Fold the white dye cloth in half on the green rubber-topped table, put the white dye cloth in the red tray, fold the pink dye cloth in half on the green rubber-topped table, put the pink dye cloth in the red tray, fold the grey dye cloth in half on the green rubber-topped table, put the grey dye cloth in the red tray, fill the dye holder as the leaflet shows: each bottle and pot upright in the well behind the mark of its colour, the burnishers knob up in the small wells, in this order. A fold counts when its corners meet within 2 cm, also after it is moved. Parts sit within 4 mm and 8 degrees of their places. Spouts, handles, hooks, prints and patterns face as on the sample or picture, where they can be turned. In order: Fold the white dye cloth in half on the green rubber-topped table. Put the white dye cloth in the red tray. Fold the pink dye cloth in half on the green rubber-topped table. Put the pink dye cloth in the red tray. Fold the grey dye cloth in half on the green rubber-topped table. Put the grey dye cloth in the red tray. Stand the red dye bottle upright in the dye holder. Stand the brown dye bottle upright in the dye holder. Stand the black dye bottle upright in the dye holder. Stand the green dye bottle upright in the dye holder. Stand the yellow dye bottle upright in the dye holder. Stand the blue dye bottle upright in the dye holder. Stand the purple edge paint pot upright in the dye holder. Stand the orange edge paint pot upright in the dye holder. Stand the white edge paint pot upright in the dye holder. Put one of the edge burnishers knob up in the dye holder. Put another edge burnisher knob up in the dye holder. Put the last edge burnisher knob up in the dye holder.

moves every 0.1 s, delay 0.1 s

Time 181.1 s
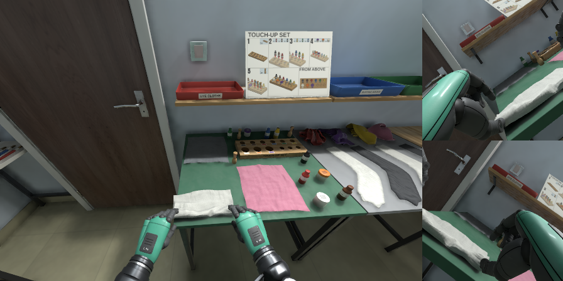C537 R521628310475567570479426563021t515522624i515572626m506544574r490540566l479539559e593599198 L473628306517567572486574434020t515478625i516429625m506457574r490460566l479461560e398590203 E500528

R494509495509501502500e497503502 L503509496509498499500
R494508495508500502500e504502510 L503508497508498499500
R496505497506500501500 L502505498506499499500
L501502499
R499500500
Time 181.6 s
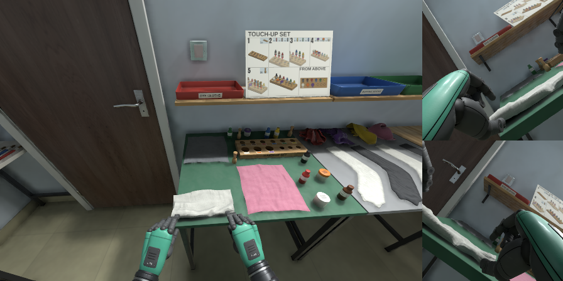C537 R518631308474557578482418554021t515522624i515572626m506544574r490540566l479539559e593600200 L474630305516557580489582444020t515478625i516429625m506457574r490460566l479461560e401592203 E500528

hold
hold
R500500501 L500501501
R500501502 L501502503
R499501502 L501503505
R499501502 L501504505
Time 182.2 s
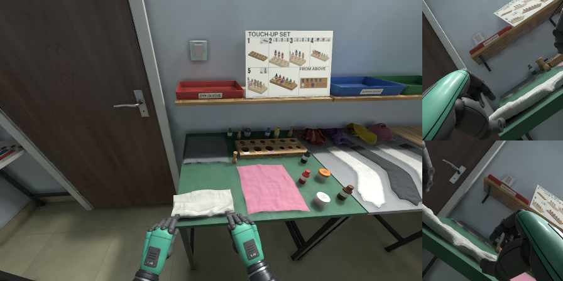C537 R518631309474557578481418554021t515522624i515572626m506544574r490540566l479539559e593600201 L474631306516557580489582444020t515478625i516429625m506457574r490460566l479461560e402593204 E500528

R499502502 L501504504
R499502502 L501503504
R499502502 L501503505
R499502502 L501502505
R499501503500500501500 L501502505
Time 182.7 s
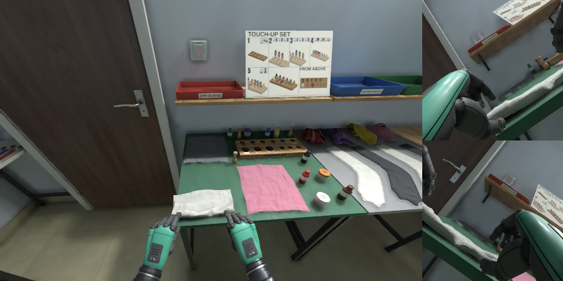C537 R518632310474557578481418554021t515522624i515572626m506544574r490540566l479539559e593601202 L475633308516557580489582444020t515478625i516429625m506457574r490460566l479461560e403595205 E500528

R499501503 L501502505
R499501502 L501502505
R499501502 L501501505
R499501502 L502501506
R499501502 L502501506
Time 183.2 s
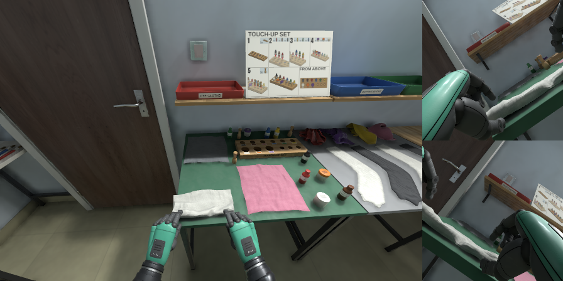C537 R517633311474557578482418554021t515522624i515572626m506544574r490540566l479539559e592602203 L475634311516557580489582444020t515478625i516429625m506457574r490460566l479461560e405597207 E500528

R499501502 L502500506
R500501502 L501500505
R500501502 L501501505
R499500502 L501501505
R499500502 L501500506
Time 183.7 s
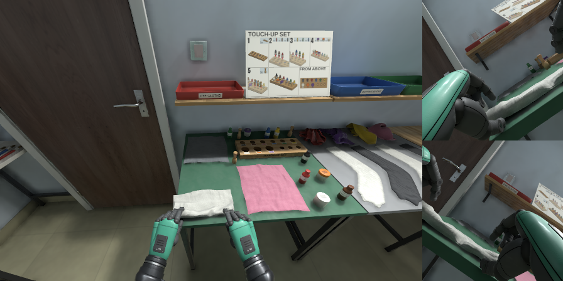C537 R517634312474557578482418554021t515522624i515572626m506544574r490540566l479539559e591602204 L476635314516557580489582444020t515478625i516429625m506457574r490460566l479461560e406598208 E500528

R499500502 L501500506
L502500505
R500501501 L502500505
R500501502 L502500506
L501500505
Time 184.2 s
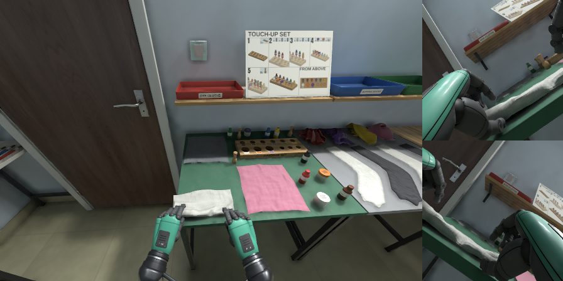C537 R517634313474557578482418554021t515522624i515572626m506544574r490540566l479539559e591603205 L477635317516558580489582444020t515478625i516429625m506457574r490460566l479461560e408600210 E500528

hold
hold
Lt500498500i499501500
L500500500t500497500i500502500
L500501500t501491499i501507499m500500499r500500499l500500499
Lt500495500i500504500m500499500r500500501l501500500
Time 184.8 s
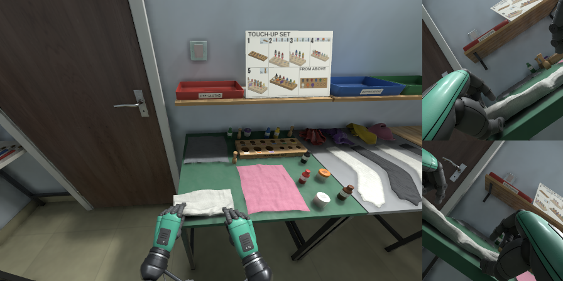C537 R516634313474557578482418554021t515522624i515572626m506544574r490540566l479539559e591603205 L477635318516558580489582444016t515475625i516431625m506457574r490460566l479461560e408600210 E500528

Lt500495500i500504500m500500501r500500501
L500500499500500501500t499497500i499503500m500500501
Lt500496500i500504500
L500501499t500496500i500504500
Lt500496500i500504500r500500499
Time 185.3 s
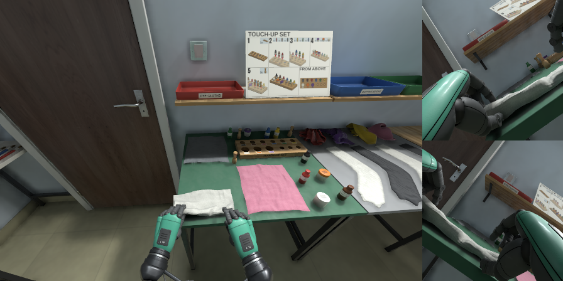C537 R516634313474557578482418554021t515522624i515572626m506544574r490540566l479539559e591603205 L477635318516558580488582444007t515469624i515436625m506457575r490460567l479461560e408600210 E500528

Lt500496500i500504500
L500501500t499496500i500504500
Lt500495500i501504500
Lt500495500i501505500
Lt500495500i500505500
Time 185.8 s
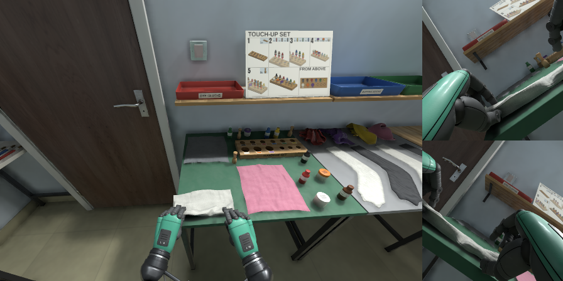C537 R516634313474557578482418554021t515522624i515572626m506544574r490540566l479539559e591603205 L477636317516558580488582444000t515462625i516443625m506457575r490460566l479461560e408600210 E500528

Lt500495500i500505500
Lt500494500i501505500
Lt500494500i501506499
Lt500493499i501508498
Lt501494498
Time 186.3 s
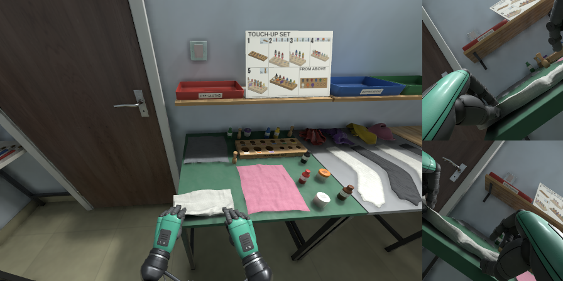C537 R516634313474557578482418554021t515522624i515572626m506544574r490540566l479539559e591603205 L477636317516558580488582444000t515459626i516444627m506457575r490460566l479461560e408600210 E500528

Lt501485495i502516494m500500498r500500498l500500498
Lt502478492i504522491m500500497r500500497l500500497
Lt502476491i504524490m500500497
Lm500500497r500500497l501500497
Lm500500497r500500497
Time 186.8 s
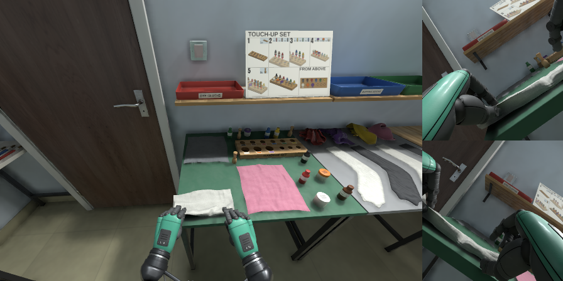C537 R516634313474557578482418554021t515522624i515572626m506544574r490540566l479539559e591603205 L477636317516558580488582444000t515459626i517445627m506456571r490460563l479461557e408600210 E500528

Lm500500497l501500498
Lm500500497r500500497l500500498
Lm500500497l500500498
R499500501 L500498500m500500497r500499497l500500498
R499500502 L500495500m500500497l500499498
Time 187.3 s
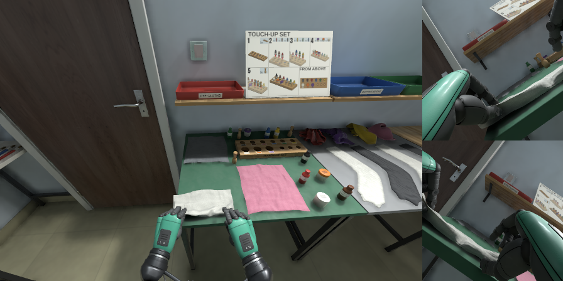C537 R516634313474557578482418554021t515522624i515572626m506544574r490540566l479539559e591603205 L477636317516558580488582444000t516459626i518445627m506456567r491460559l479461554e408600210 E500528

R499501502 L501493500m500500497
R500501503 L501491501m500499498r499499499
R499501504 L501489502m500499498r499499499l500499499
R499500505500499499500 L502487502m500499499
R499501504 L501488502r500499499l500499499
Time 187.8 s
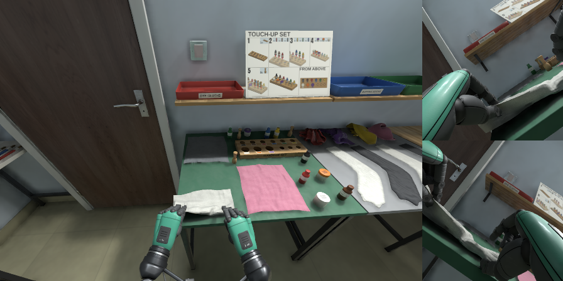C537 R516635315473557577481418554021t515522624i515572626m506544574r490540566l479539559e590604206 L478631318516558580488582443000t516459626i518445627m506455563r490459557l479459551e408600209 E500528

R499501504 L501488501r500499499
R498501503 L501490501500500499500r500498499
R499501503 L501491501
L501494501
hold
